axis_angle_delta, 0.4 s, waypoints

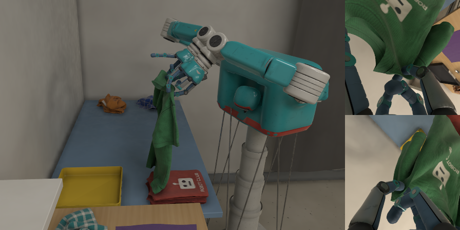R 465 -60 468, 66 -25 -71, 35 94 0, 1, tips 0 -5 121, -17 0 79, 0 9 123, -98 0 106. L 542 124 468, 66 -25 -71, -67 25 -70, 1, tips 0 6 122, 99 0 106, 0 -8 122, 17 0 79. Base. Camera 990 983 786, -43 -82 -38, -89 45 4

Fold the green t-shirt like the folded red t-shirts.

right position: 0.1 0.0 3.6; rotation: 0.87 0.49 -0.03 0.5; gripper: 0.0; thumb: 0.0 0.6 -0.4; index: 0.0 0.0 0.1; middle: 0.0 -0.7 -0.3; ring: 0.0 0.0 0.0
left position: 0.0 0.0 3.5; rotation: 0.18 -0.96 0.21 0.1; gripper: 0.0; thumb: 0.0 -0.6 -0.3; index: -0.1 0.0 0.0; middle: 0.0 0.9 -0.5; ring: 0.0 0.0 0.1
base: 0.0 0.0 0.0
